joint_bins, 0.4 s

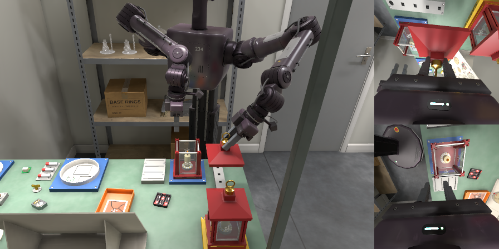R joints 125 -2 -117 90 -62 34 -111, 455 61 1105, 1 -1 -100, 92 39 1, 34. L joints -30 126 15 99 -23 43 78, 546 285 1139, 23 -56 -80, 92 39 0, 31. Torso joints 814. Base. Camera 1330 441 1676, -80 -31 -51, -37 93 2

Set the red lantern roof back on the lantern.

136 165 106 139 130 129 93 238 133 126 140 164 125 99 149 1 128 128 128 128
